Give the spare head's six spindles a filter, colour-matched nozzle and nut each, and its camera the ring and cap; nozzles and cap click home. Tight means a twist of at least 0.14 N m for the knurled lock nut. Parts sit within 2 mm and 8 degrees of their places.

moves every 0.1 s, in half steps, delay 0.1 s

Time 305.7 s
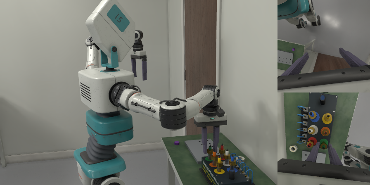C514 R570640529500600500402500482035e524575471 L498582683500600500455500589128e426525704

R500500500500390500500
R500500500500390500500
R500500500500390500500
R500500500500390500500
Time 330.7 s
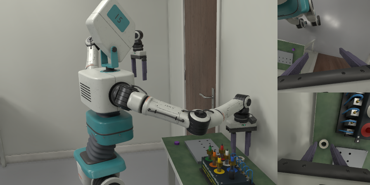C514 R613659554500600500400500493054e553597509 L498582683500600500455500589128e426525704

R500520500
R500512500
hold
hold
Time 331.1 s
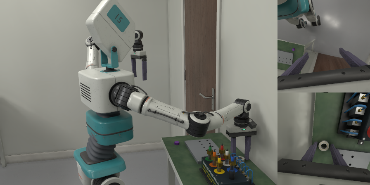C514 R613664554500600500400500492054e553599510 L498582683500600500455500589128e426525704

R500500500500500500481
hold
hold
hold
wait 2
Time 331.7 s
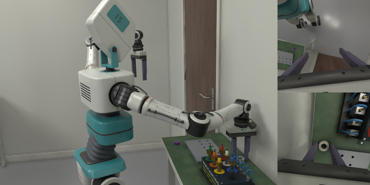C514 R613664554500600500400500492041e553599510 L498582683500600500455500589128e426525704

hold
hold
R500484500
R498466500
R496448492
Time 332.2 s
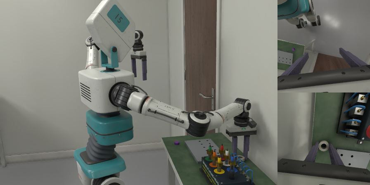C514 R613662554500600500400500492040e553599509 L498582683500600500455500589128e426525704

R492434482
R486422468
R480418460
R474432446
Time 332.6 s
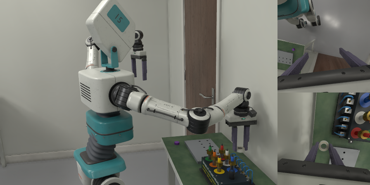C514 R611647549500600500400500492040e552594505 L498582683500600500455500589128e426525704

R466448434
R462458422
R460460416
R456462412
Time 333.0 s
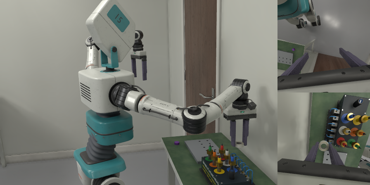C514 R603635534501600500400501493040e546588492 L498582683500600500455500589128e426525704

R456464412
R457472410
R457484408
R457492408
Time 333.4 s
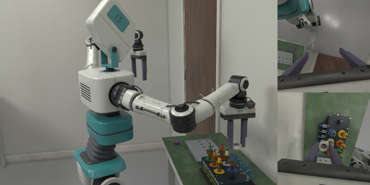C514 R594629514500600500400500492040e534581478 L498582683500600500455500589128e426525704

R457498410
R460508420
R466518432
R474532446
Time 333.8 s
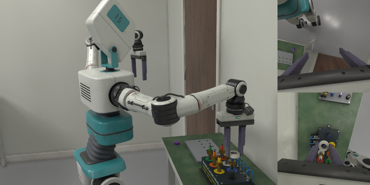C514 R585629496500600500400500492040e517570467 L498582683500600500455500589128e426525704

R482540460
R490534478
R496524490
R498512498
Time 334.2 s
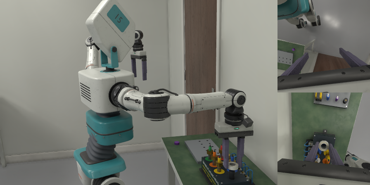C514 R581636489500600500400500492040e510565465 L498582683500600500455500589128e426525704

hold
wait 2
R500502500
R500506500
R500510500
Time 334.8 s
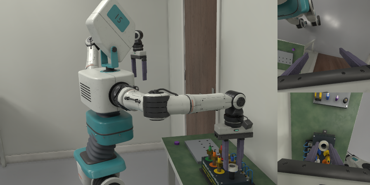C514 R581638488500600500400500492040e510565465 L498582683500600500455500589128e426525704

R500510500
R500510500
R500510500
R500512500
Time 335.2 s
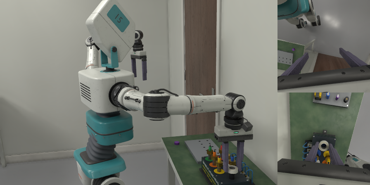C514 R581640488500600500400500492040e510565465 L498582683500600500455500589128e426525704

R500512500
R500512500
R500512500
R500512500
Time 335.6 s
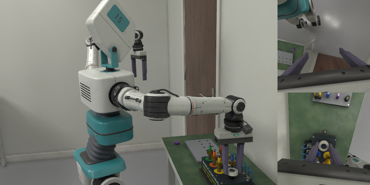C514 R581642488500600500400500492040e510565465 L498582683500600500455500589128e426525704

R500510500
R500510500
R500512500
R500512500
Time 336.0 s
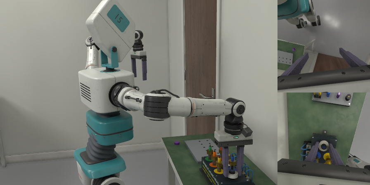C514 R581645488500600500400500492040e511565465 L498582683500600500455500589128e426525704

R500512500
R500510500
hold
hold
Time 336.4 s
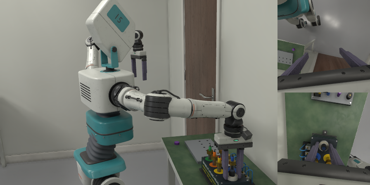C514 R581647488500600500400500492040e511565465 L498582683500600500455500589128e426525704

R500502500500500500510
hold
hold
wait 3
R500498500
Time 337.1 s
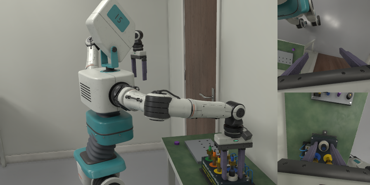C514 R581647488500600500400500492050e511565465 L498582683500600500455500589128e426525704

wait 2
R500486500
R500472500
R500460500
R500450502500500500490
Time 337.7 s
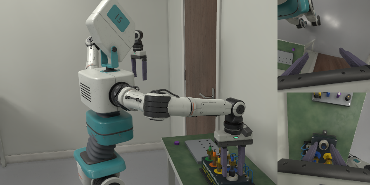C514 R581643488500600500400500492050e511565465 L498582683500600500455500589128e426525704

R496436514502494500500
R490432530502490500500e498506498
R484450552500488500500
R480476570500488500500
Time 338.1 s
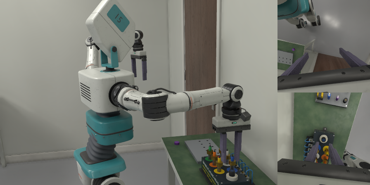C514 R580630493501600501401501488040e509565464 L498582683500600500455500589128e426525704

R474494588500488502500
R471500602500488502500
R469502608500488500500
R467502608500488500500
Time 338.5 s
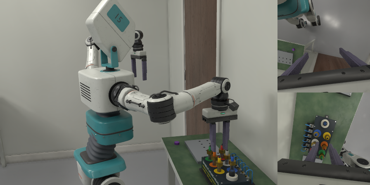C514 R574628513500600500402500478040e514568466 L498582683500600500455500589128e426524704

R467502608502486502500
R469504608502486502500
R469512608502488500500
R469518606500488500500
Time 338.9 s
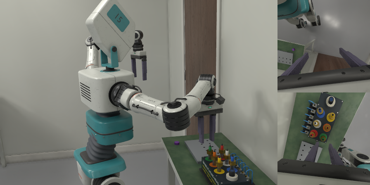C514 R567629536500600500405500469040e527577472 L498582683500600500455500589128e426524704

R469524604500488502500
R469530604502488502500e564542576
R469534604502488500500e556526572
R469534604502488500500e554514578
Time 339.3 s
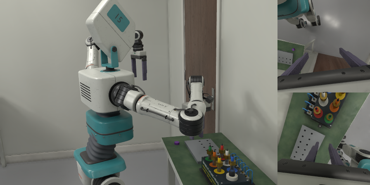C514 R560635559500600500408500461040e542588487 L498582683500600500455500589128e426524704

R469532604502488500500e550512584
R469532602500488500500e543520592
R469534602500486500500e535524596
R469534602502486500500e529510594
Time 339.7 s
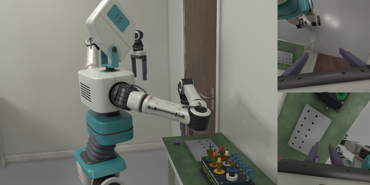C514 R554642582500600499412500452040e553592506 L498582683500600500455500589128e426525704

R471532602502488500500e523506594
R473530598502488500500
R476530584502488500500
R480530564502488500500
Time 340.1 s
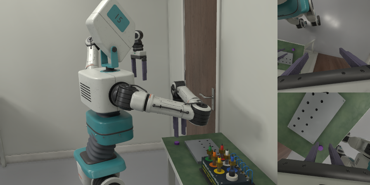C514 R548649603500600499417499444040e559595528 L498582683500600500455500589128e426525704

R488524540502488500500
R494518522502488500500
R498510508
hold
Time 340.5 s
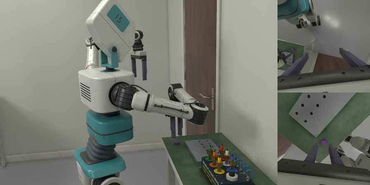C514 R545654611500600500422500437040e558597538 L498582683500600500455500589128e426525704

hold
R500500500
R500502500
R500508500
R500516500
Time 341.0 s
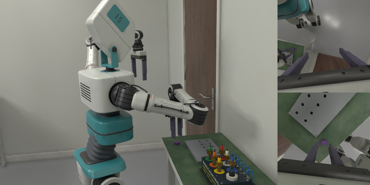C514 R545654611500600500422500437040e558598538 L498582683500600500455500589128e426525704

R500526500
R500532500
R500532500
R500528500
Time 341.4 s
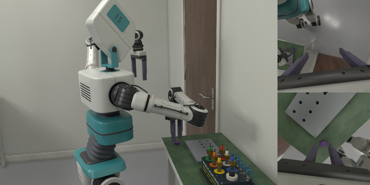C514 R545659611500600500422500437040e557600537 L498582683500600500455500589128e426525704

R500520500
R500514500
hold
hold
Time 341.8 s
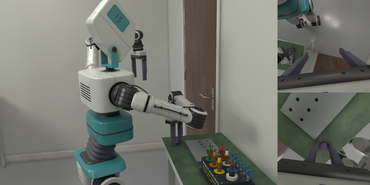C514 R545664611500600500422500437040e557602537 L498582683500600500455500589128e426525704

R500498500500500500460
hold
hold
R500500500
hold
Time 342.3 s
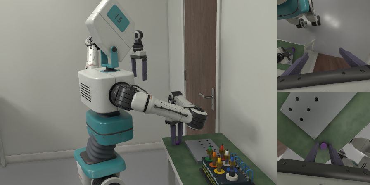C514 R545664611500600500422500437035e557602537 L498582683500600500455500589128e426525704

hold
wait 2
R500484500
R502468496
R508456476
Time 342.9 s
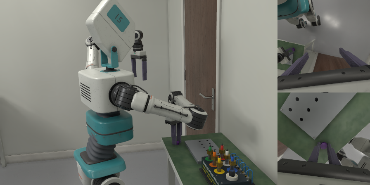C514 R545663611500600500422500437028e557602537 L498582683500600500455500589128e426525704

R514452450
R522454426
R527458408498500500500
R529460400
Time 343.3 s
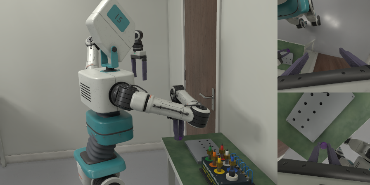C514 R548653601500600501422501437028e558597527 L498582683500600500455500589128e426525704

R529462398
R529462398
R531462400
R531462400
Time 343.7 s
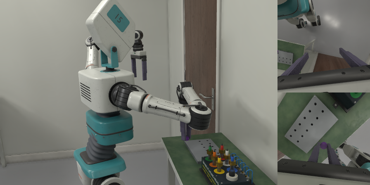C514 R554644579500600501422501437028e553590505 L498582683500600500455500589128e426525704

R529462400
R529462400
R531462400
R531464398
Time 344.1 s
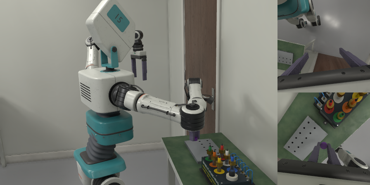C514 R561636558500600500423500437028e542583486 L498582683500600500455500589128e426525704

R531468398
R531476396
R531484394
R531492394
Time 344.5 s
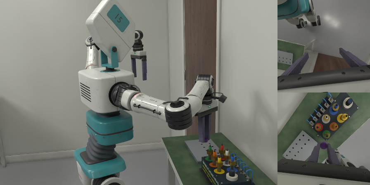C514 R567629535500600500422500437028e527576473 L498582683500600500455500589128e426525704

R533498394
R533500394
R531502394e458490480
R529508402
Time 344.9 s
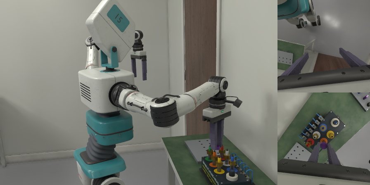C514 R574628512499600500422500437028e515571466 L498582683500600500455500589128e426525704

R526516414
R520530430
R516538448
R510536468
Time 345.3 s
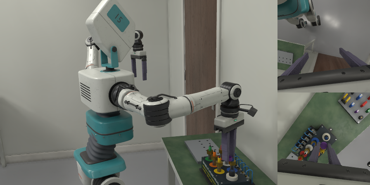C514 R579632493500600500422500437028e510570464 L498582683500600500455500589128e426525704

R506526486
R502512496
hold
hold
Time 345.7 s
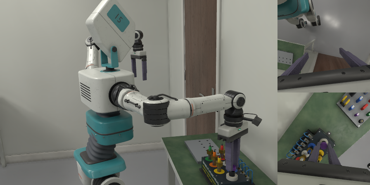C514 R581637489500600500422500437028e510569464 L498582683500600500455500589128e426525704

R500502500
R500506500
R500510500
R502510500
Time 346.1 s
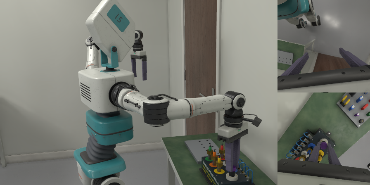C514 R581638488500600500422500437028e510569464 L498582683500600500455500589128e426525704

R502512500
R500512500
R500512500
R500510500
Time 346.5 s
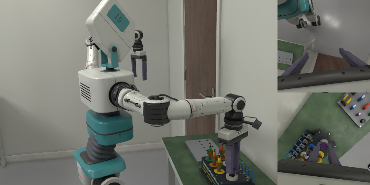C514 R581641488500600500422500437028e510569464 L498582683500600500455500589128e426525704

R500512500
R500516500
R500522500
R500526500
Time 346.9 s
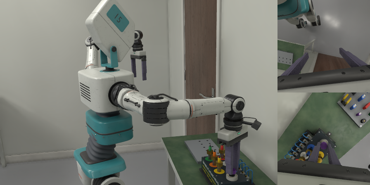C514 R581641488501600500422500437028e510569464 L497582683500600500455500589128e426524704

R500530500
R500532500
hold
hold
R500512500
